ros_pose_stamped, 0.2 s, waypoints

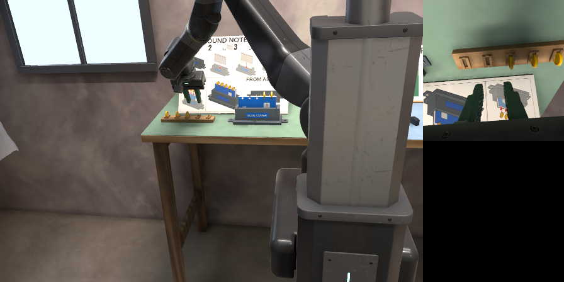R 599 449 88, 48 0 -88, 0 100 0, 28. Base. Camera -708 87 551, 88 21 -42, 20 -98 -7
pose: {position: {x: 0.5992, y: 0.4490, z: 0.0877}, orientation: {x: 0.001, y: 0.969, z: -0.002, w: 0.248}}
gripper: {position: 0.0278}
base: {forward: 0.0000, left: 0.0000, turn_left: 0.000}

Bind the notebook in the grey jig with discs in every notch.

pose: {position: {x: 0.5996, y: 0.4674, z: 0.0797}, orientation: {x: 0.000, y: 0.970, z: 0.000, w: 0.242}}
base: {forward: 0.0000, left: -0.0001, turn_left: 0.000}
